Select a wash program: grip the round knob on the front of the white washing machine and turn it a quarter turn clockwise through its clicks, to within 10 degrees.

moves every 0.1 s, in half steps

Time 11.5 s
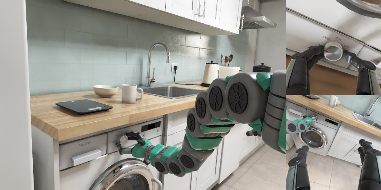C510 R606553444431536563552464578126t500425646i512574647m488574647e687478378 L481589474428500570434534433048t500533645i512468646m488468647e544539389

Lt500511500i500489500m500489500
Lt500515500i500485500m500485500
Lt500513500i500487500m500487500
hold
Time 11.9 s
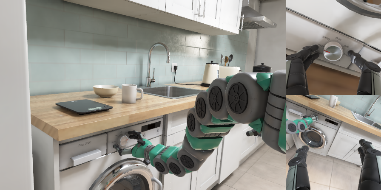C510 R606553444431536563552464578126t500425646i512574647m488574647e687478378 L481589474428500570434534433077t500548646i512453647m488453647e544539389

hold
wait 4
L500500498
L502500498
L504500496
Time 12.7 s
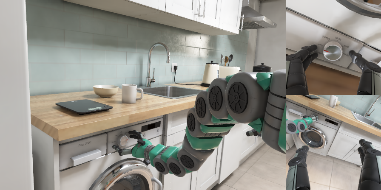C510 R606553444431536563552464578126t500425646i512574647m488574647e687478378 L481589474428500570435534433081t500550646i512451647m488451647e544539389

L511500491498500498500
L519500481496500496500
L534500466492500494500
L551498451491500489500
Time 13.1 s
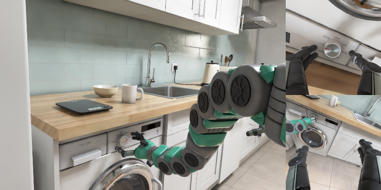C510 R606553444431536563552464578126t500425646i512574647m488574647e687478378 L485590470429504570435534432081t500550646i512451647m488451647e546535387

L568494438489498487500
L576498428485498485500
L576498428485498485500
L568500436487498485500
